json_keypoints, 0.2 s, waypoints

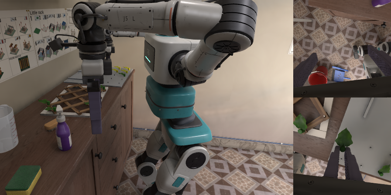R 307 -484 106, -1 0 -100, -12 -99 0, 13. L 364 346 238, 0 0 -100, 0 -100 0, 128. Base. Camera 339 860 529, -20 -89 -42, -98 20 4
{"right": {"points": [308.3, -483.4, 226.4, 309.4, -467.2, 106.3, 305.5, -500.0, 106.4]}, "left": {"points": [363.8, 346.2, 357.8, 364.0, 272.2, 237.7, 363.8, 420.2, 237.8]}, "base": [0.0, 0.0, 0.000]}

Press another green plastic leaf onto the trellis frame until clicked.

{"right": {"points": [347.3, -454.6, 221.1, 346.8, -444.9, 101.1, 346.2, -465.0, 101.2]}, "left": {"points": [364.0, 346.3, 357.7, 364.2, 272.2, 237.8, 363.9, 420.2, 237.7]}}
